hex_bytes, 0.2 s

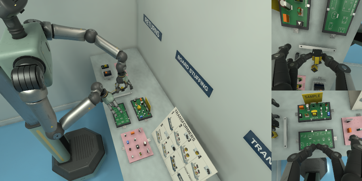R -151 963 758, 41 90 15, 33 0 -94, 0, tips 0 -11 144, 23 91 137, 0 5 146, -23 91 137. L -114 999 953, -2 100 3, -92 -1 -40, 21, tips 0 21 145, 23 -77 145, 0 -18 147, -23 -77 145. Base. Camera 1125, 0 73 68, 100 0 0

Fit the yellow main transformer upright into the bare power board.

81C7D98088908707BDB4C80073580C8008587BD8008F180C8008577BD81080E7F487489B6D3F2B800800800800800800800800800800800800800800800
